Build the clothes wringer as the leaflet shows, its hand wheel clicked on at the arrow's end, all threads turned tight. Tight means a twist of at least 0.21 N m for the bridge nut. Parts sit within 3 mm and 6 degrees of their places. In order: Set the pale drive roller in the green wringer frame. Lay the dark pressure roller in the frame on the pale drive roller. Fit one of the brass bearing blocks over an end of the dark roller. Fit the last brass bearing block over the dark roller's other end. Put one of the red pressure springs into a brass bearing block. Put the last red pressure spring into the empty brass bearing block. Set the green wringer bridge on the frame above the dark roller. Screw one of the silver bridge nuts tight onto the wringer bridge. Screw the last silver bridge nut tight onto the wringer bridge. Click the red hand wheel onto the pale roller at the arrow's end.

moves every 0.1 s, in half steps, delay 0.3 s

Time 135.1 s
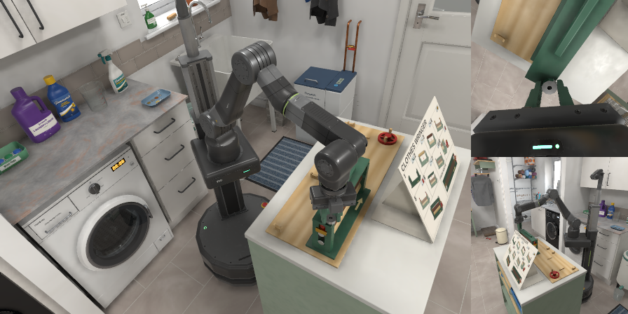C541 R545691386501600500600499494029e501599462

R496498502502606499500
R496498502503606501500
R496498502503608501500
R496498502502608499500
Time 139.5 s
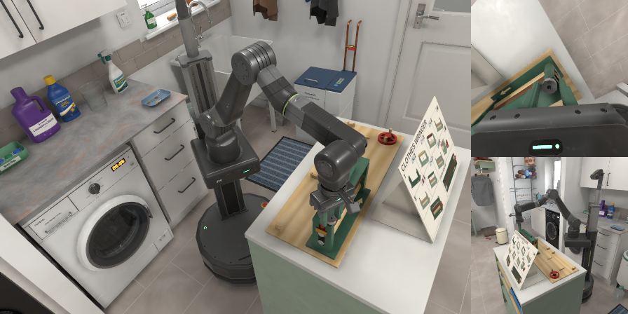C541 R545691386501600500414501450038e501599461

R498498501498394501500
R499498503498394501500
R499498503500394500500
R498498501499394498500
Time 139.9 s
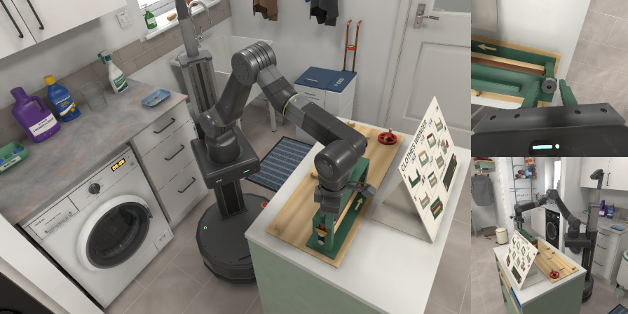C541 R545691386501600500468501405038e502600461

R496500502499394498500
R496498502498394501500
R498498501498394501500
R499498503500394500500
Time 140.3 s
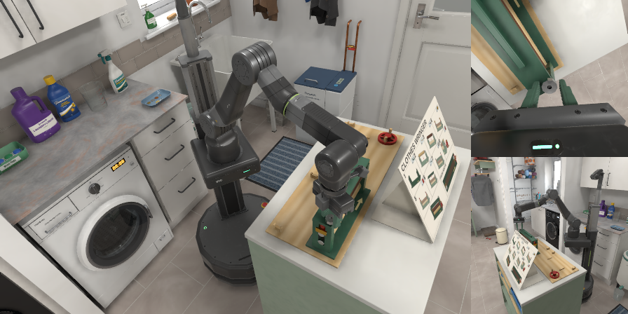C541 R545691386501600500555500417038e502600461

R499498503500394500500
R498498501499400498500
R496498502499438498500
R496498502
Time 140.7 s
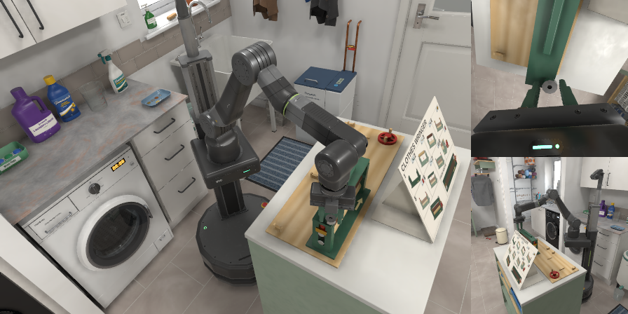C541 R545691386500600500599500483038e502600461

hold
R498498501500500500462
hold
hold
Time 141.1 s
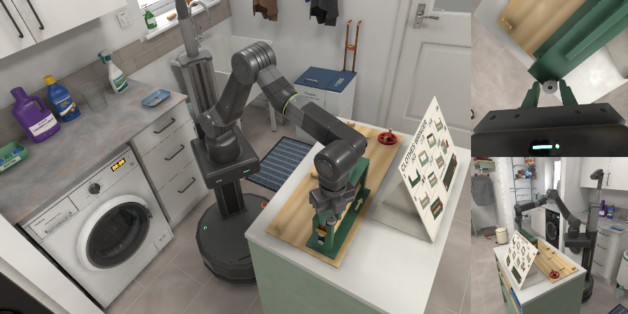C541 R545691386501600500595499531038e501599461

hold
hold
hold
hold
hold
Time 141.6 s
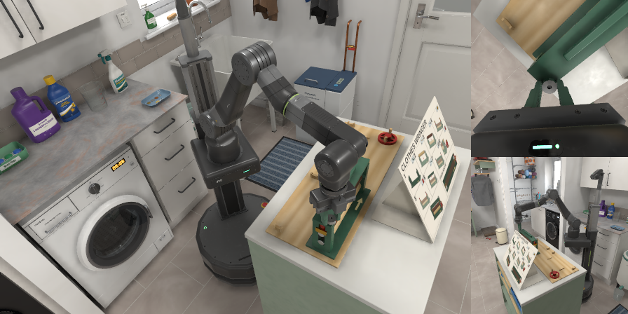C541 R545691386501600500595499531029e502600461

R496498502500546500500
R496498502500590500500
R496498502500606500500
R496498502500608500500
R496498502503606501500
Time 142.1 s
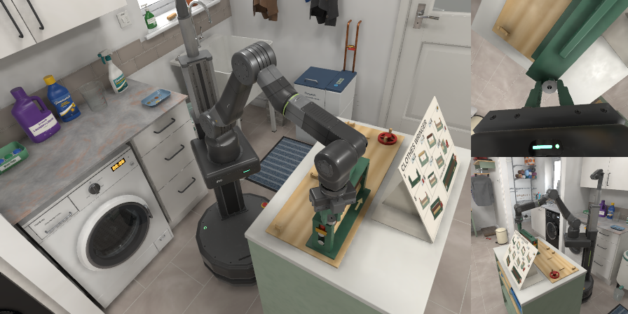C541 R545691386501600500600499507029e501599461

R496498502502606499500
R496498502500606500500
R496498502501606502500
R496498502502608499500
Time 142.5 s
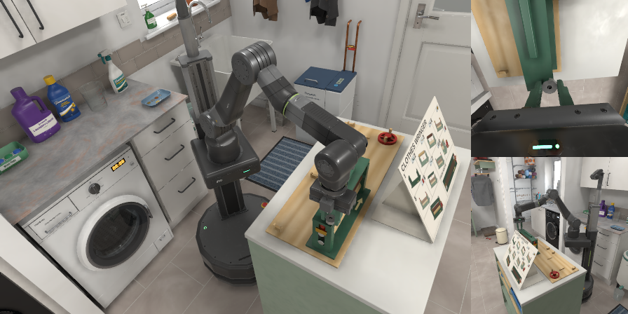C541 R545691386501600500574499433029e501599461

R496498502502608499500
R496498502503606501500
R496498502503606501500
R496498502502606499500
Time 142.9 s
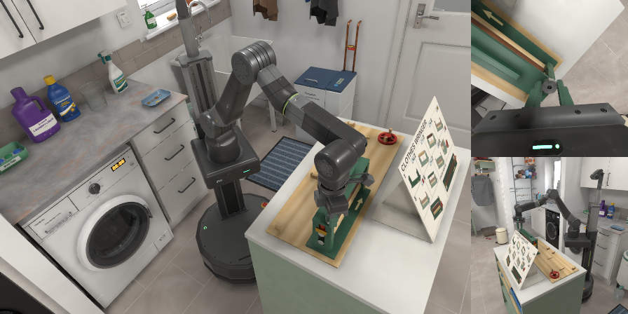C541 R545691386501600500501500400029e501599462

R496498502502606499500
R496498502502606499500
R496498502502606499500
R496498502502606499500
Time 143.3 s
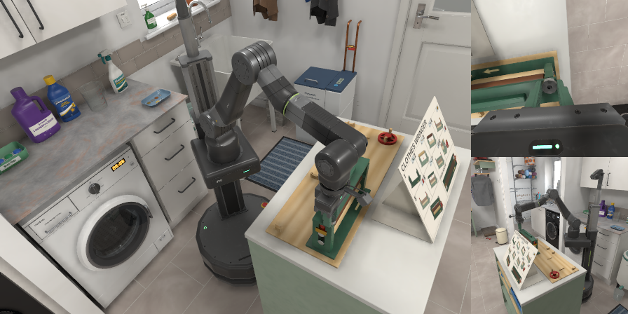C541 R545691386500600499428500430029e502599462

R496498502501606497500
R496498502501606497500
R496498502501606497500
R496498502501608497500
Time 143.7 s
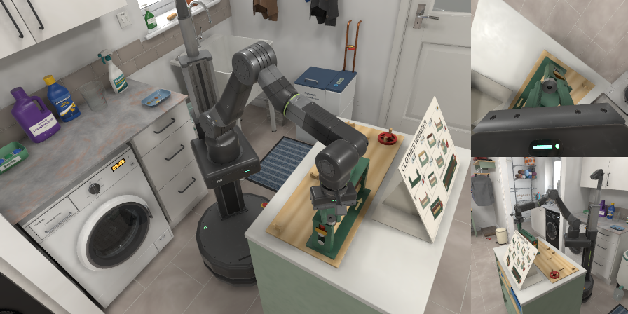C541 R545691386500600500400500504029e502600461

R496498502502608499500
R496498502500606500500
R496498502500606500500
R496498502500606500500
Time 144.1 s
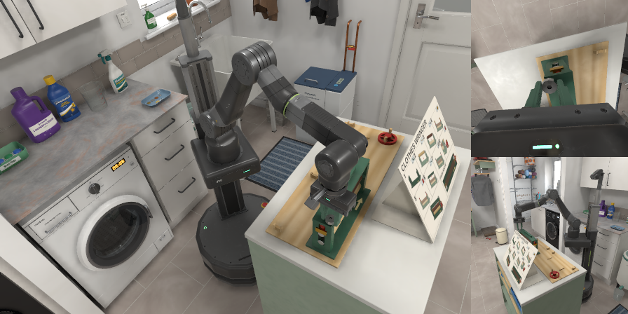C541 R545691386501600500435500576029e502600461

R496496502500606500500
R496496502502606499500
R496496502502598499510
R496496502502562499509
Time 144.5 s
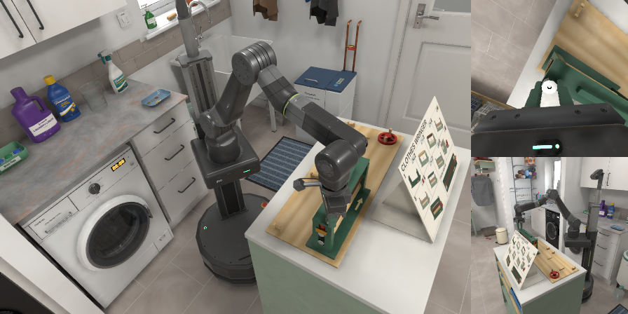C541 R545691386501600500510500599029e502599461

hold
hold
R499498503500492500500
R499500503500456500500
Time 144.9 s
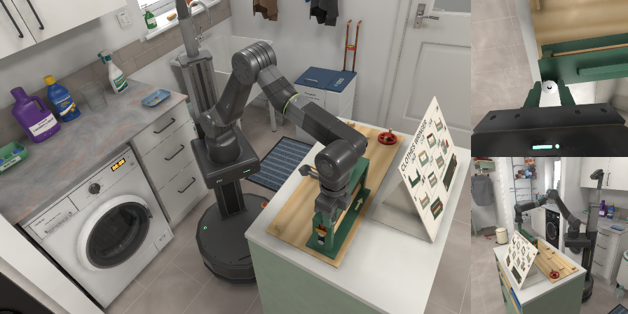C541 R545691386501600500562500578032e502599461

R498500501500416500500
R498498501500398500500
R498498501498394501500
R499498503497394499500
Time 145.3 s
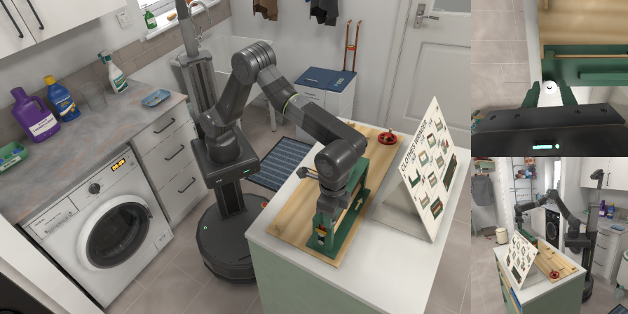C541 R545691386501600500543499590038e501599461

R499498503499394498500
R498498501500394500500
R498498501500394500500
R498498501500394500500
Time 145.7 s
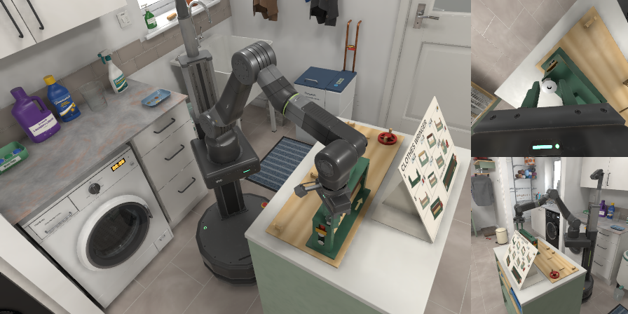C541 R545691386501600500465501594038e502599462

R496498502500396500500
R496500502498396501500
R499498503498394501500
R499498503500394500500
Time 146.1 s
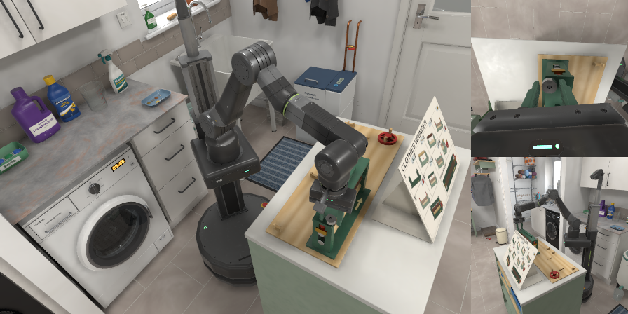C541 R545691386501600500408501539038e502600461

R498498501500394500500
R498498501499394498500
R498498501499396498500
R496498502498396501500
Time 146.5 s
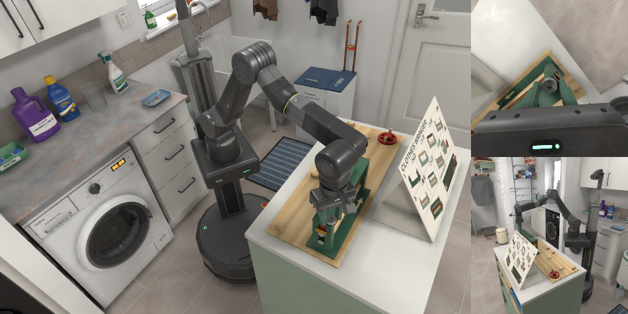C541 R545691386500600500408500460038e502599461

R496498502498394501500
R499498503500394500500
R498498501500394500500
R498500501498394501500
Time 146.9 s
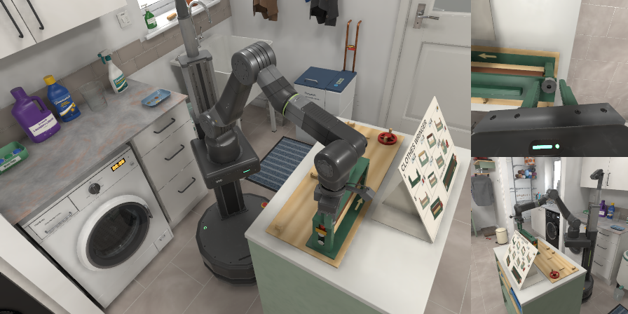C541 R545691386501600500465500406038e501599461

R498498501497396499500
R499498503499396498500
R497498503500394500500
R496498502498394501500
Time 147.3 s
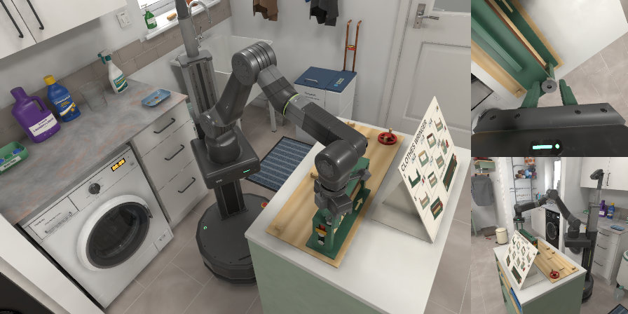C541 R545691386500600500535500406038e502600461

R498498501498394501500
R498498501500394500500
R498498501500402500500
R498498501499440498500
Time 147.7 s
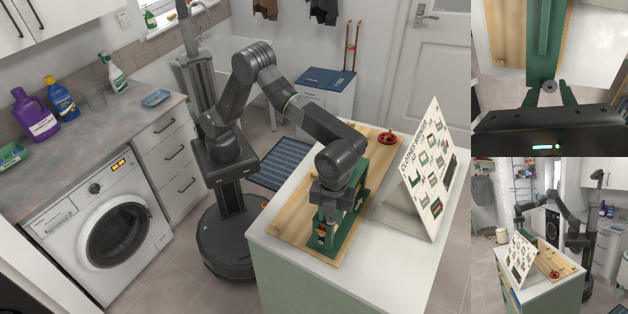C541 R545691386500600500595500470038e502599461

R499498503499480498500
hold
R496498502500500500462
hold
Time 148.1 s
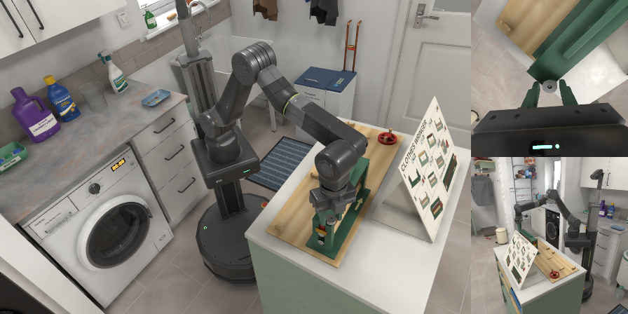C541 R545691386501600500597499526038e502600461

hold
hold
hold
hold
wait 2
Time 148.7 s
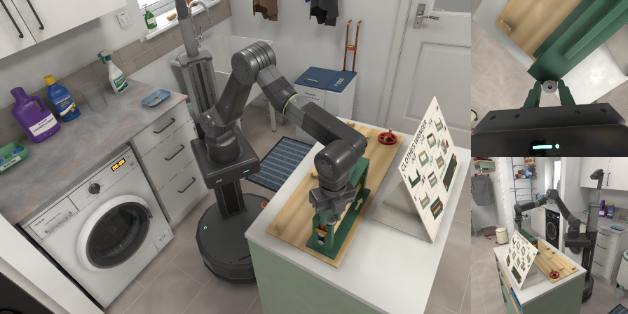C541 R545691386501600500596499527029e501599461

R496500502500546500500
R496500502500590500500
R496498502501604502500
R496498502501606502500
R496498502502606499500
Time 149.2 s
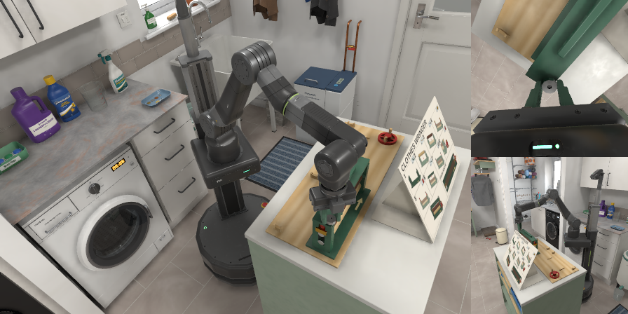C541 R545691386501600500600499503029e501599461

R496498502502606499500
R496498502501606502500
R496498502501606502500
R496498502502606499500
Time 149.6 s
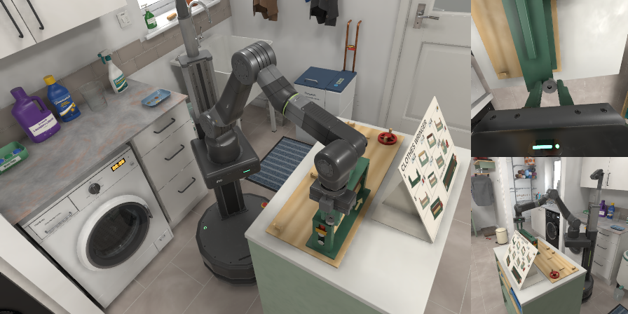C541 R545691386501600500578499438029e501599461

R496498502502606499500
R496498502502606499500
R496498502502606499500
R496498502502606499500
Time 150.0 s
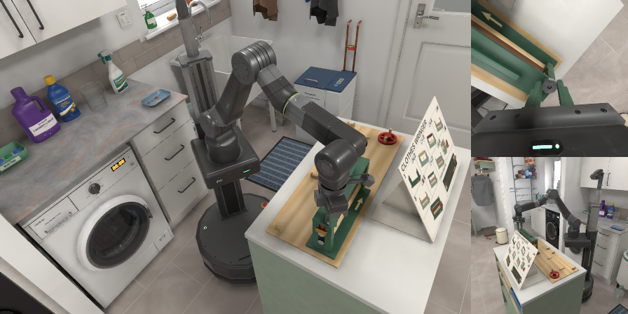C541 R545691386501600499509499400029e501599462

R496498502504606498500
R496498502504604498500
R496498502502604499500
R496498502502606499500
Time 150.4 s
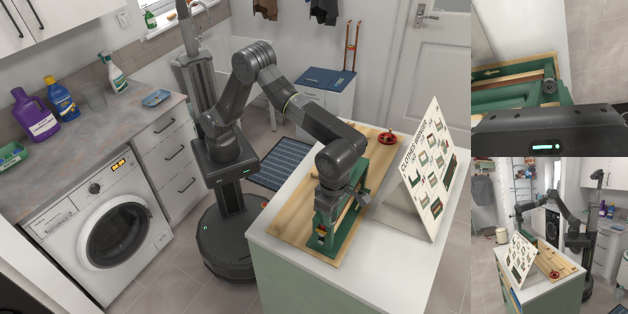C541 R545691386501600499434499425029e502599462

R496498502502606499500
R496498502502606499500
R496498502501606497500
R496498502500606500500
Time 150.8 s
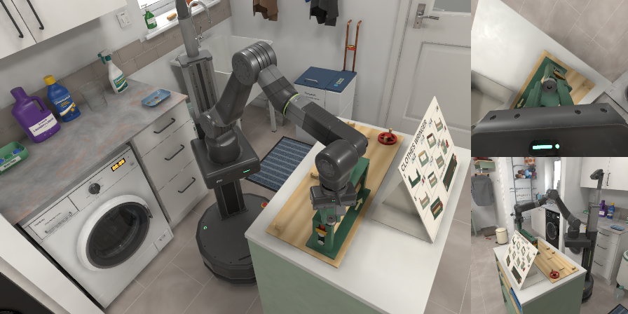C541 R545691386500600500400500496029e502600461

R496498502500606500500
R496498502500606500500
R496498502500606500500
R496498502502606499500
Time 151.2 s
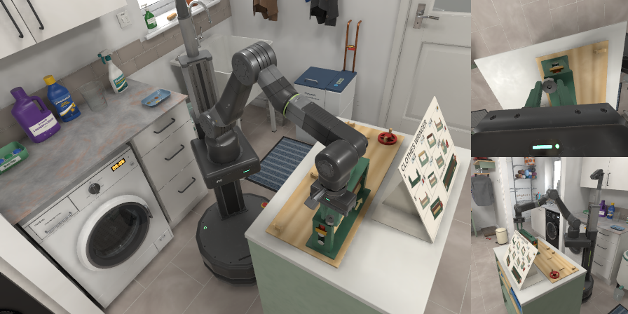C541 R545691386500600500436500576029e502600461

R496498502502606499500
R496498502500604500500
R496496502500598500510
R496496502502562499509
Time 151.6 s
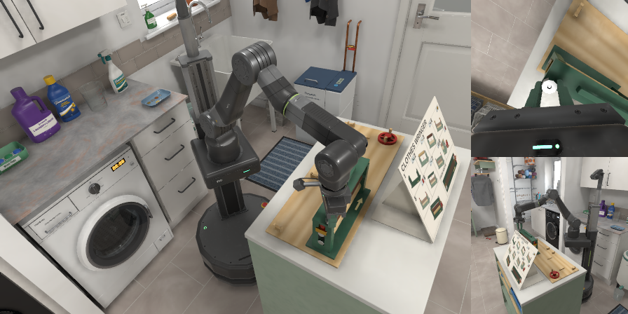C541 R545691386501600500511500599029e502599461

hold
hold
hold
hold
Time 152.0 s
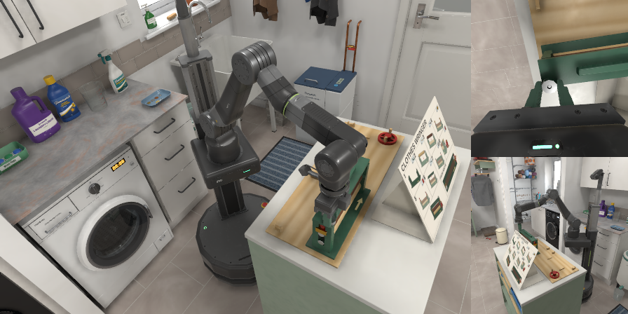C541 R545691386501600500562500578029e501599461

R499500503500492500500
R499500503500458500500
R498498501498420501500
R498498501498402501500
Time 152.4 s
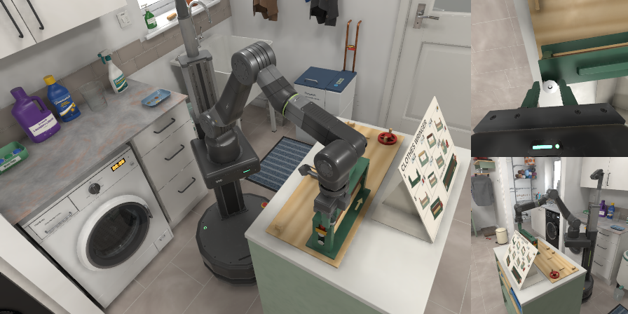C541 R545691386501600500563499577038e501599461

R499498503500398500500
R499498503500398500500
R498498501499400498500
R498498501499400498500
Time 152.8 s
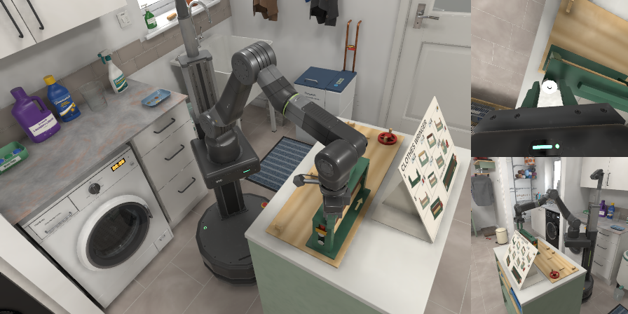C541 R545691386500600500507500600038e502599461

R496498502500398500500
R498498501498398501500
R498498501498400501500
R499498503500400500500
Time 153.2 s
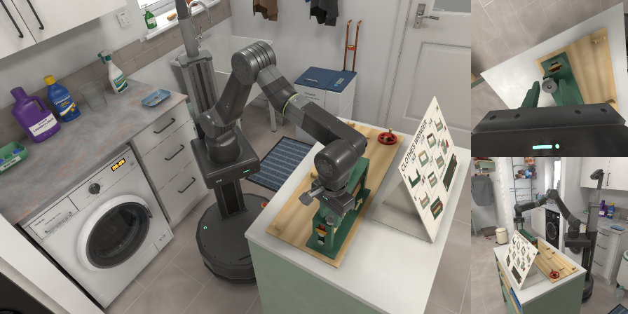C541 R545691386501600500443501582038e501599461

R499498503500398500500
R496500502500398500500
R496498502500400500500
R498498501500400500500
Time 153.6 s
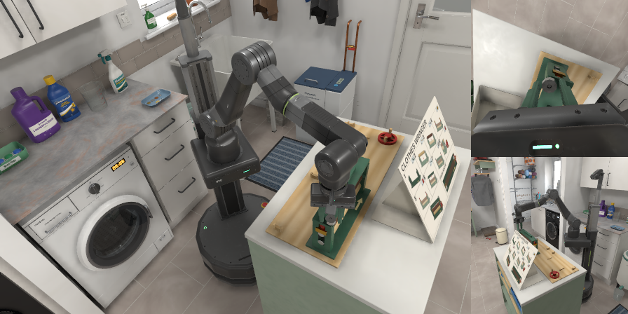C541 R545691386501600500400501509038e502599461

R498498501497398499500
R498500501497398499500
R498498501500400500500
R498498501500400500500
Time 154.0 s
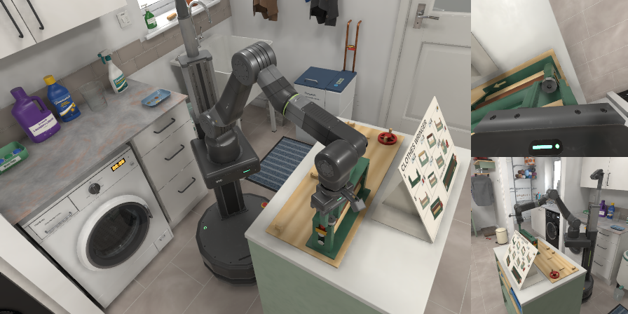C541 R545691386501600500423501437038e502600461

R499498503498398501500
R497498503498398501500
R497498503500400500500
R498498501500400500500
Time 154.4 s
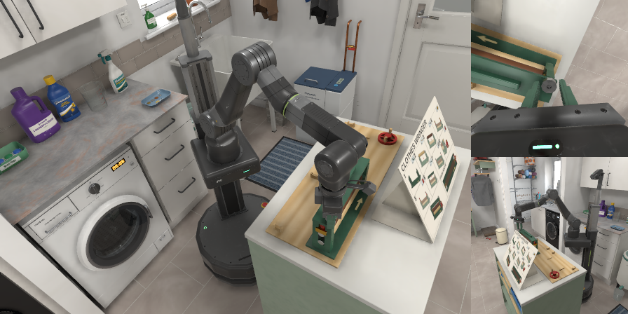C541 R545691386501600500489500401038e502600461

R498498501499398498500
R498498501499398498500
R496498502498406501500
R498498501498442501500
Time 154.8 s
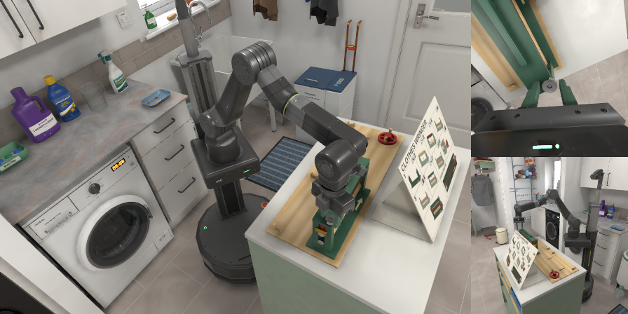C541 R545691386501600500562500421038e502600461

hold
hold
R496500502500500500492
hold
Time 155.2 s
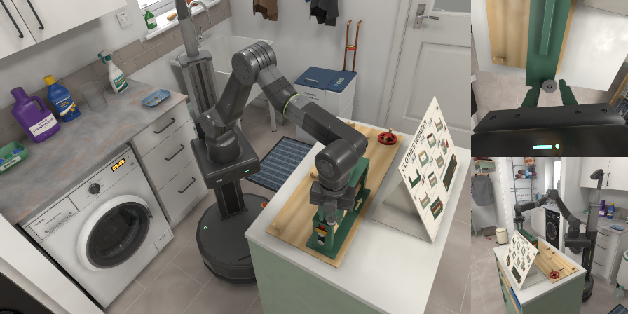C541 R545691386500600500594500466038e502600461

hold
R499498503
R499498503500500500492
hold
hold
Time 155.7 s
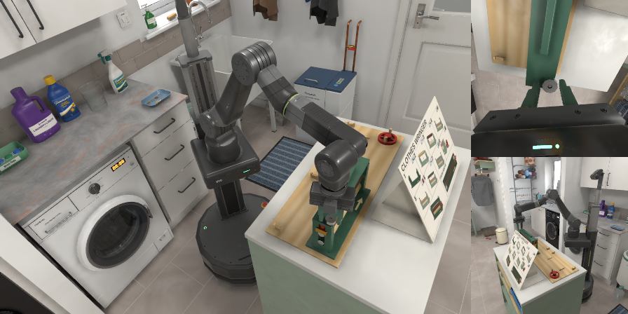C541 R545691386500600500594500466032e502600461

R497498503500500500492
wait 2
R497498503500546500500
R496498502502592499500
R496498502502608499500
R496498502500610500500
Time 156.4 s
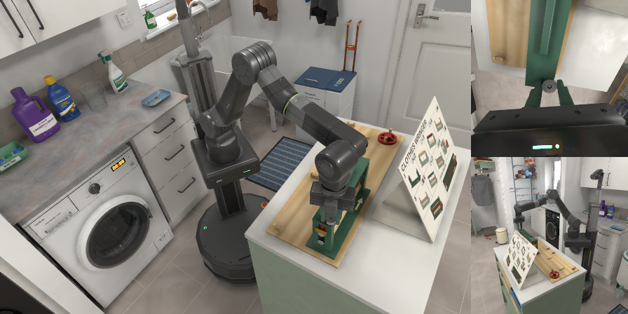C541 R545691386500600500594500466029e502600461

R497498503500608500500
R499498503500608500500
R498496501502608499500
R498496501502608499500
